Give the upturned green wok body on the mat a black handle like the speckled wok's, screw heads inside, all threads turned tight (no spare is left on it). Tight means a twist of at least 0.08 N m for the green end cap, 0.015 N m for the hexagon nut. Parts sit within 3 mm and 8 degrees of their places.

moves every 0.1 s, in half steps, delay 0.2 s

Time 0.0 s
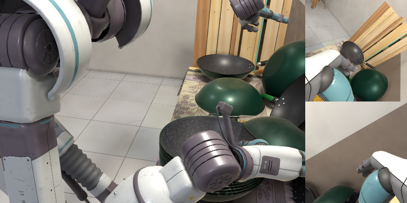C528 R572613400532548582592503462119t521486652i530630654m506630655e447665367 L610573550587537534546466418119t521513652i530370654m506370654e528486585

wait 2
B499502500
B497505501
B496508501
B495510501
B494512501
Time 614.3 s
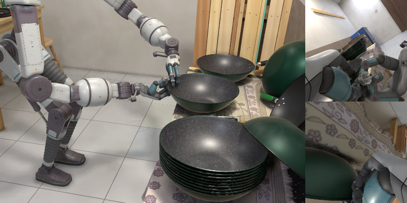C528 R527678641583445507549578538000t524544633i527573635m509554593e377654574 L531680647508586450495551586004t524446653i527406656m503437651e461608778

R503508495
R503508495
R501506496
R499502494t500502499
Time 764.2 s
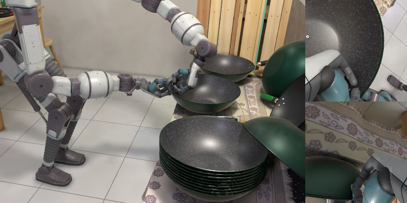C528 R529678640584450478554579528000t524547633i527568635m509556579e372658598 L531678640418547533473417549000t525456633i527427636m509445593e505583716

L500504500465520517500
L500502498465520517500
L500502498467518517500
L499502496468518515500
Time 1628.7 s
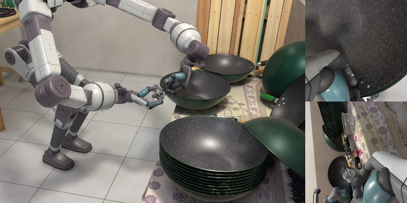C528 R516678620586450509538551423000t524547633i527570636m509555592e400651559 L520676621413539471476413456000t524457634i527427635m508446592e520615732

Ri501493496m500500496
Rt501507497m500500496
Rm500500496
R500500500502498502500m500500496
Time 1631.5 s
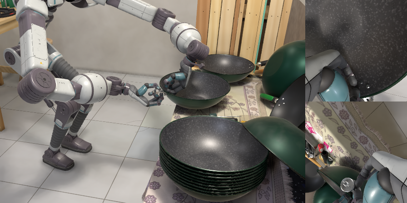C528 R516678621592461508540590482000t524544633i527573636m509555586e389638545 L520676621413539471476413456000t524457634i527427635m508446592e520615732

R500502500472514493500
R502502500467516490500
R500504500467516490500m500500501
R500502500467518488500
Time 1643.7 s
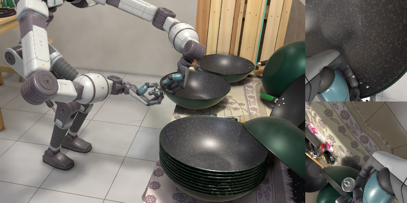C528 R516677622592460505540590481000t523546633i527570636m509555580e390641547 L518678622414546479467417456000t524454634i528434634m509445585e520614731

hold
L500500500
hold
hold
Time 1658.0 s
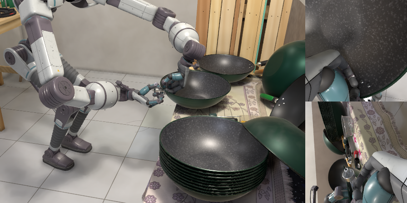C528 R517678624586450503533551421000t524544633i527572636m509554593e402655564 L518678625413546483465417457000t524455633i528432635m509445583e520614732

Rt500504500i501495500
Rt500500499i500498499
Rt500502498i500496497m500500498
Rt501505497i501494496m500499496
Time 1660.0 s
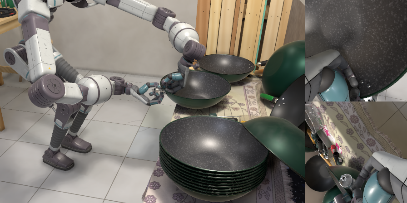C528 R517678624591458501540586468000t524547634i527569636m509556578e393647553 L518678625413546483465417457000t524455633i528432635m509445583e520614732

R500498498519490504500
hold
Rt501506497
R500500500t501504498i501496497
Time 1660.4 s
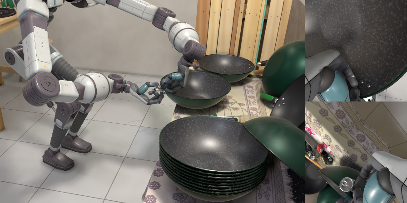C528 R517678624592460501539590480000t524547633i527569636m509556578e391644550 L518678625413546483465417458000t524455633i528432635m509445583e520614732

Rt501503499i501496498
Rt500501499i500499499
Rt500499500i500501500
hold
Rt500498500i500501500
Rt500498500i500502500
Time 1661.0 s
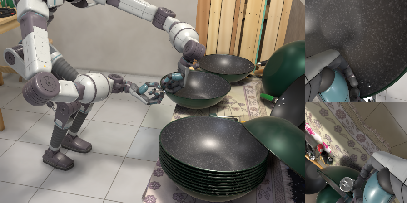C528 R517678624592460502539590480000t524546633i527569636m509556578e391644550 L518678625413546483465417457000t524455633i528432635m509445583e520614732

Rt500497500i499504500m500499504
Rt500499500m500499507
Ri500502500m500500507
Rm500500508
Rm500500507
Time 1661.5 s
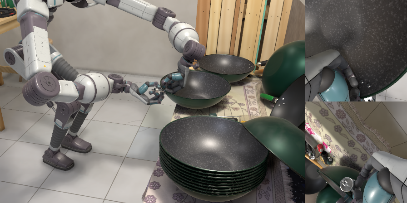C528 R517678624592460502539590480000t524544633i527574636m509555583e391644550 L518678625413546483465417457000t524455633i528432635m509445583e520614732

R500500500489506498500m500499506
R500502500476510495500
R498504500472512493500
R498502500472514493500
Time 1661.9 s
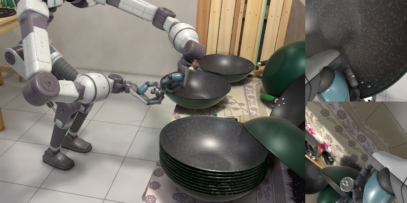C528 R517678624591459502540588474000t524544633i527574636m509555592e392646551 L518678625413546483465417457000t524455633i528432635m509445583e520614732

R500502500470516494500
R502502500470516494500e523518524
R502502500472514493500
R502500500474514493500
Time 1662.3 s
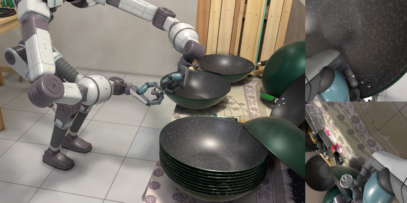C528 R516678624590456502539576449000t524544633i527574636m509554592e396650556 L518678625413546483465417457000t524455633i528432635m509445583e520614732

R502500500472514493500
R502500500472514491500
R504500499472514491500
R504500499474514493500i499500500
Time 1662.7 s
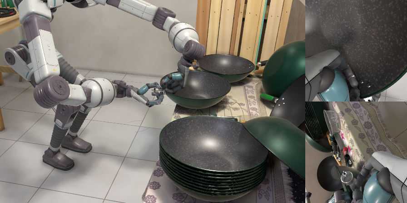C528 R516678624587452503536561430000t524544633i527573635m509554592e399653561 L518678625413546483465417457000t524455633i528432635m509445583e520614732

R502500502485508497500
hold
hold
Rt501501500i500498500m499500501
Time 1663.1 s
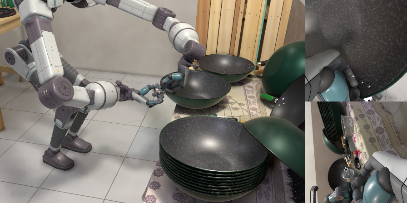C528 R517678624586450503533551421000t524544633i527573635m509554592e401655564 L518678625413546483465417457000t524455633i528432635m509445583e520614732

R500498500t501505500i501495500
hold
Rt500504500i501495500
Rt500500499i500499499
R502500500t500502498i500496497m500500498
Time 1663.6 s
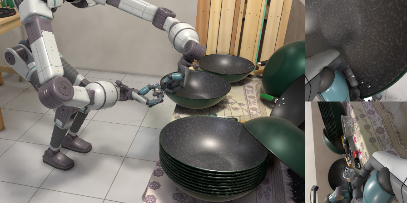C528 R517678624586450503533552421000t524547634i527570636m508554593e401655564 L518678625413546483465417457000t524455633i528432635m509445583e520614732

Rt501505497i501494496m501499496
Rt501506497i501493496
Rt501507497m500500496
Rm500500496
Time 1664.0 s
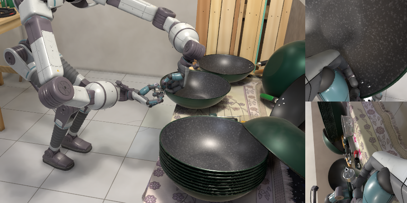C528 R517678624586450503533552421000t524546633i527570636m509554590e401655564 L518678625413546483465417457000t524455633i528432635m509445583e520614732

Rm500500496
Rm500500496
R500500500502498500500
R500500500513492504500m500500496e498490488
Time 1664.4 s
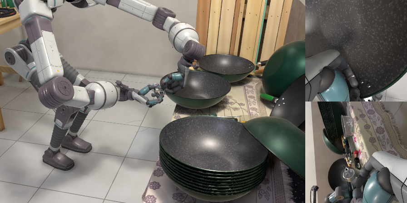C528 R517678624586450503533552421000t525546633i527570636m509554586e401655564 L518678625413546483465417457000t524455633i528432635m509445583e520614732

R500500500526488507500
R498498502534484507500m500500497
R498498502536484507500m500501498
R500498500534482507500 Lt501497499i500502499
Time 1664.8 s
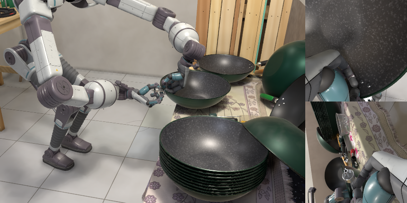C528 R517678624588452502536562431000t525547633i527569635m509554581e399653560 L518678625413546483465417457000t524455633i528432635m509445583e520614732

R500498500534482507500m500502498
R500498500534482507500e484472469
R500498500535484509500
R500498500533484510500
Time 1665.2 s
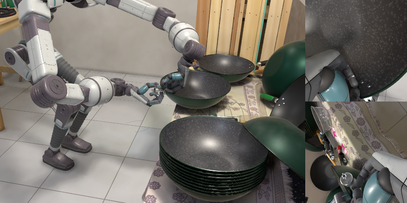C528 R517678624590456501540581458000t525547633i527570635m509556579e395648555 L518678625413546483465417457000t524455634i527432635m509445583e520614732

R498498500530484508500
R500498500519488504500
hold
Rt501505497i501494497
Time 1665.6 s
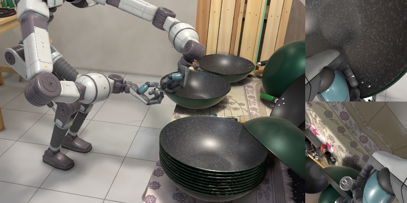C528 R517678624592460502539590480000t524547633i527570635m509556579e391644550 L518678625413546483465417457000t524455634i527432635m509445583e520614732

Rt501503498i501496498
Rt500502499i500497499m500500501
R500500498m500499502
hold
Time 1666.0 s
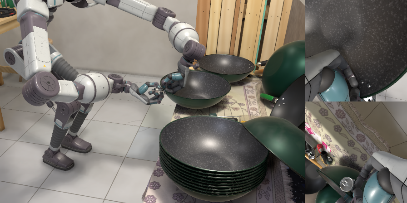C528 R517678624592460502539590481000t524547633i527570635m509556579e391644549 L518678625413546483465417457000t524455634i527432635m509445583e520614732

R502500498t501502499m500499502
hold
Ri501497498
R500500498
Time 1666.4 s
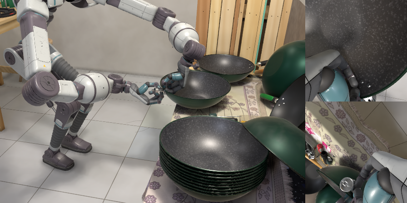C528 R517678624592460502539590481000t524547633i527569636m509555581e391644549 L518678625413546483465417457000t525455634i527432635m509445583e520614732

hold
Rt500501499i500499499
Rt499500500i499500500
Rt500499500i500501500
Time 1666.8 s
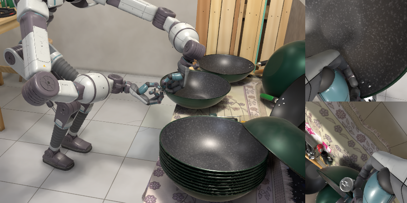C528 R517678624592460502539590481000t524547633i528569636m509555581e390644549 L518678625413546483465417457000t525455634i527432635m509445583e520614732

Ri500501500
Rt501498500i500502500
Rt500498500
Rt500497500i499502500
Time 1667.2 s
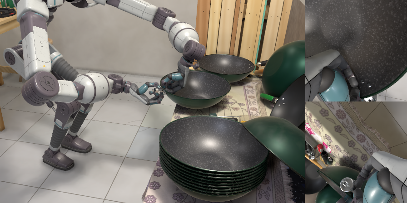C528 R517678624592460502539590481000t524545633i527571636m509555581e390644549 L518678625413546483465417457000t525455634i527432635m509445583e520614732

Rt500498500i499502500m500500502
R500500500494504499500m500499506
R500500500483508495500i500501500m500500508
R498502500475512495500m500500507
R498504500472514493500m500500506
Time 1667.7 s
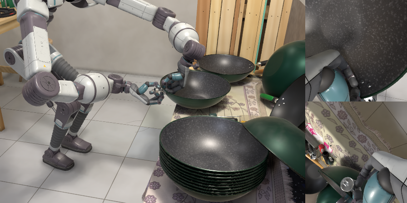C528 R517678624591459502540587471000t524543633i527573636m509554588e391645550 L518678625413546483465417457000t525455634i527432635m509445583e520614732

R500502500472514493500m500500503e521520524
R500502500472514493500m500500502
R502500502472514493500
R502502500472516493500m500500501
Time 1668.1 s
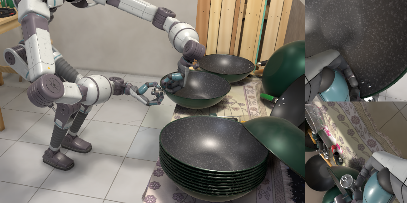C528 R516678624590456502539577450000t524543633i527573636m509554592e395649555 L518678625413546483465417457000t525455634i527432635m509445583e520614732

R502502500472516491500
R502502500472514491500
R502500500472514493500e522510520
R502500500472514493500
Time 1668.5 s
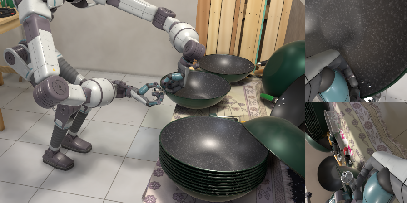C528 R516678624587452503537562430000t524543633i527573636m509554593e398653560 L518678625413546483465417457000t525455634i527432635m509445583e520614732

R504500499478510494500
R502500500489506498500
hold
hold
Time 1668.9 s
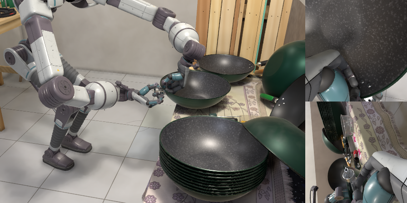C528 R517678624586450504533551421000t524543633i527573636m509554593e402654563 L518678625413546483465417457000t525455634i527432635m509445583e520614732

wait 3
R500500502
hold
hold
R502500500
